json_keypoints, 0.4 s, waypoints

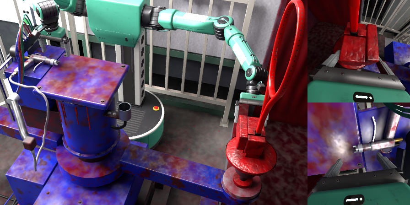R 639 -82 1209, 0 0 -100, 0 -100 0, 110. L 672 823 1056, 72 8 -69, 6 -100 -4, 110. Camera 1789 692 2120, -71 -19 -68, -28 96 2
{"right": {"points": [639.7, -82.2, 1329.3, 639.4, -17.4, 1209.2, 639.4, -147.4, 1209.4]}, "left": {"points": [586.0, 814.3, 1138.5, 676.6, 758.5, 1053.0, 668.2, 888.1, 1058.4]}}

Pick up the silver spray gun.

{"right": {"points": [638.6, -82.1, 1329.8, 638.5, -17.2, 1209.7, 638.5, -147.2, 1209.9]}, "left": {"points": [524.1, 775.7, 1198.5, 614.5, 719.6, 1113.1, 606.4, 849.2, 1118.2]}}
